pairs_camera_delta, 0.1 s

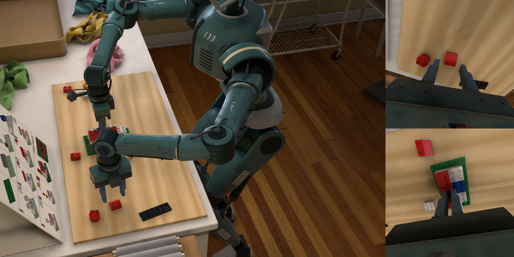R -301 -5 1739, -2 75 66, -31 -63 71, 9. L -235 196 1548, -2 76 65, 89 -28 36, 47. Base. Camera 2035, 3 -75 -66

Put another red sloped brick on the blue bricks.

R: position x=-1 y=+3 z=+2 rotation rx=+0.4 ry=+0.2 rz=+0.2 grip=-8 | L: position x=+0 y=+0 z=+0 | base forward=+0 left=+0 turn_left=+0.0
